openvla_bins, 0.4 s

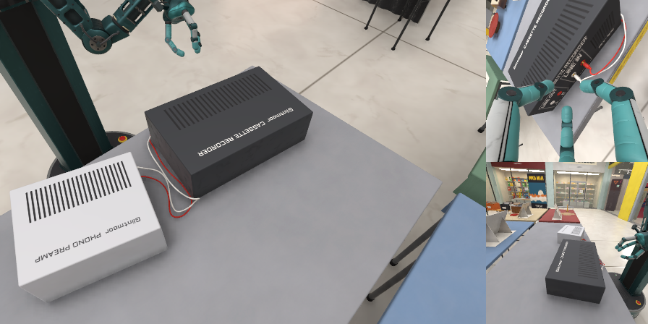R -162 -354 980, 32 93 17, -52 2 86, 46, tips 0 -31 152, 27 16 152, -27 16 152. Base. Camera 1563, 6 -61 -79

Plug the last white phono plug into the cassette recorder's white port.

done
